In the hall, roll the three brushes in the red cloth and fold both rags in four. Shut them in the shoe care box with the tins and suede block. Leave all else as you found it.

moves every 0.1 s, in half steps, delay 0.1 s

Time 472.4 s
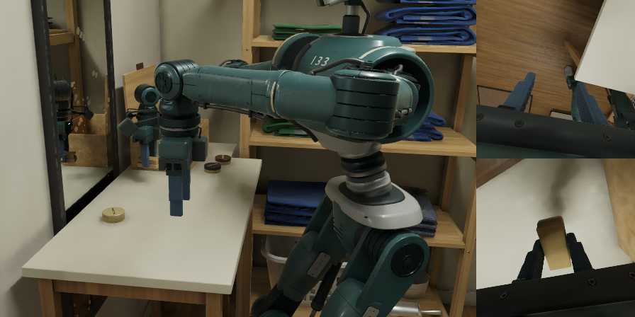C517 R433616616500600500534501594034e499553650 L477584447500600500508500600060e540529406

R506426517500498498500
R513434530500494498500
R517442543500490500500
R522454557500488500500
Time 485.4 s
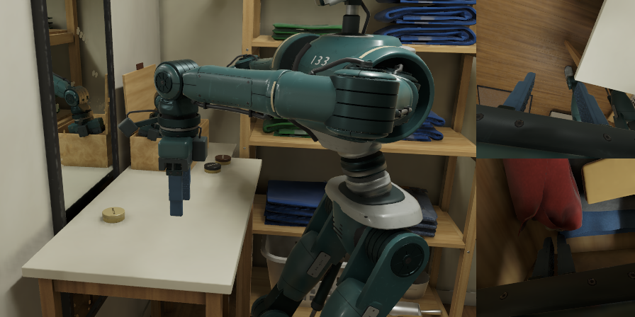C517 R427629655476597505595525481007e510550657 L477584447500600500508500600060e540529406

R500502510504498499500
R502500510506498499500
R502500512506500499500
R502500512508500498500
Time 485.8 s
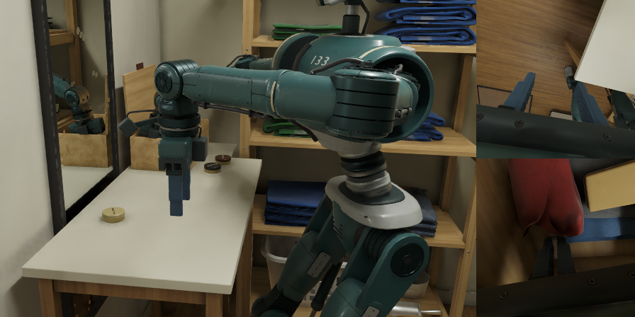C517 R427629657477597508595524483007e510550657 L477584447500600500508500600060e540529406

R501500512510500498500
R500500510510500498500
R500500510510500500500
R502500510510500500500
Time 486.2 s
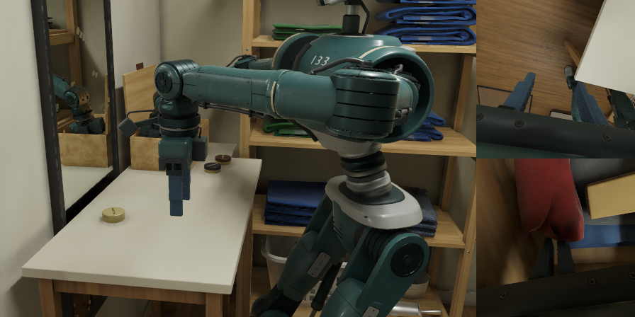C517 R427629659478596515596524485007e509551656 L477584447500600500508500600060e540529406

R502498512510500498500
R501498512510500498500
R500500510512500498500
R502502508510500500500
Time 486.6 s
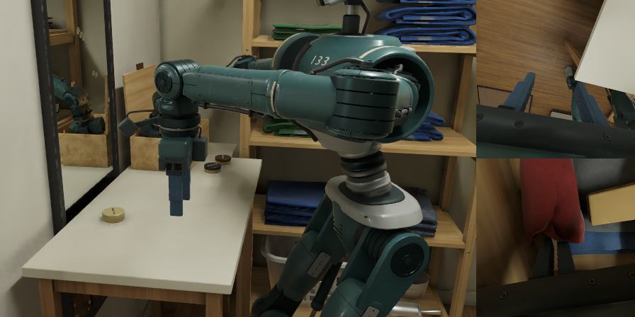C517 R427629662479595522596524487007e508551656 L477584447500600500508500600060e540529406

R501500506
R503500505502500500500
R500500502
hold
